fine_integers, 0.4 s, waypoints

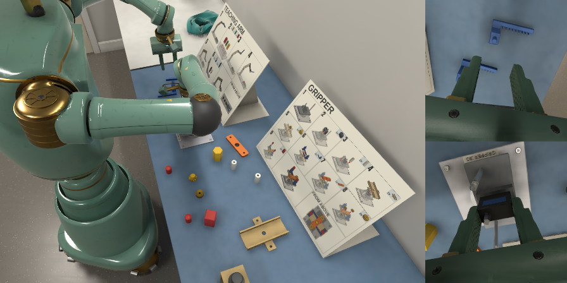R 425 -19 74, 0 0 -100, 0 100 0, 39. L 407 235 124, 0 2 -100, -100 9 0, 38. Base. Camera 260 -754 847, 20 61 -77, 95 -31 0
42461,-1856,7424,-33,-31371,55,3895,40728,23549,12440,-21119,23134,189,3778,0,0,0

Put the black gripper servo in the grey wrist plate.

42467,-1831,6373,-30,-31383,39,2921,40725,23545,12442,-21118,23132,190,3778,8,19,1
